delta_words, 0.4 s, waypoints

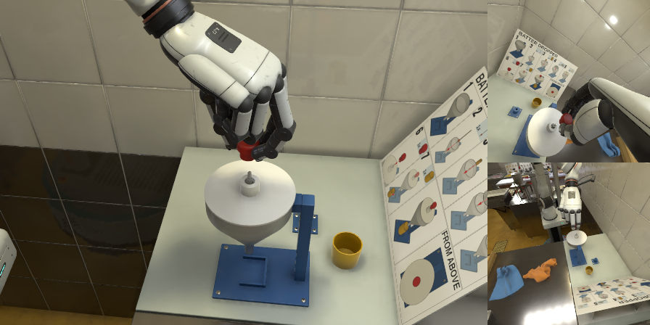R 1 450 541, 5 100 -3, 94 -5 -34, 21, tips 22 45 176, 33 87 178, 9 88 178, -15 61 80, -31 60 72. Base. Camera 1621, -1 67 74, 100 1 0

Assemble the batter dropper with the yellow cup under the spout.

R right 2 down 10 ccw 2 tipright 1 close 14t503531489i497485495m500485494r500500500l501500500 B500500500
